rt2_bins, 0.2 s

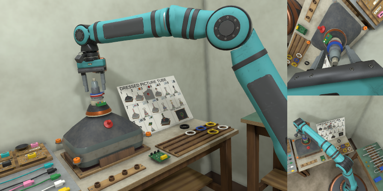R 721 460 298, 1 0 -100, 51 86 0, 65. Camera -206 680 433, 88 -43 -20, -45 -89 -10

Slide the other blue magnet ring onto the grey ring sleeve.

0 128 126 157 128 128 136 105
